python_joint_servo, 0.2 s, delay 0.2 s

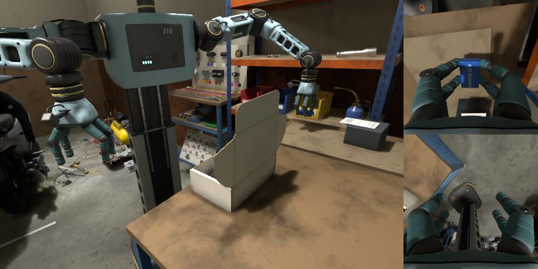R joints 110 87 -117 137 -95 84 -10, 329 -293 1031, 0 0 -100, -50 -86 0, 87, tips 19 -52 131, 19 52 132, -19 51 131, -19 -51 131. L joints 31 106 -66 94 -77 56 86, 299 593 946, 0 1 -100, -16 99 1, 28, tips 18 21 130, 19 -24 132, -19 -24 132, -19 21 131. Torso joints 795. Base. Camera 867 -290 1257, -79 47 -39, 53 85 -6
right.servo_j([1.920, 1.520, -2.050, 2.392, -1.652, 1.466, -0.172])
right.gripper.move(0.087)
right.move_thumb(0.019, -0.052, 0.131)
right.move_index(0.019, 0.052, 0.132)
right.move_middle(-0.019, 0.051, 0.131)
right.move_ring(-0.019, -0.051, 0.131)
left.servo_j([0.544, 1.851, -1.158, 1.642, -1.339, 0.970, 1.508])
left.gripper.move(0.028)
left.move_thumb(0.018, 0.021, 0.130)
left.move_index(0.019, -0.024, 0.132)
left.move_middle(-0.019, -0.024, 0.132)
left.move_ring(-0.019, 0.021, 0.131)
torso.move(0.795)
base.move(0.000, 0.000, 0.000)

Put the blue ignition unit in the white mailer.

right.servo_j([1.921, 1.519, -2.050, 2.391, -1.650, 1.465, -0.173])
right.move_thumb(0.019, -0.051, 0.131)
right.move_ring(-0.019, -0.052, 0.131)
left.servo_j([0.552, 1.957, -1.065, 2.023, -1.457, 1.007, 1.624])
left.gripper.move(0.014)
left.move_thumb(0.018, -0.012, 0.111)
left.move_index(0.019, 0.025, 0.096)
left.move_middle(-0.019, 0.026, 0.096)
left.move_ring(-0.019, -0.025, 0.096)
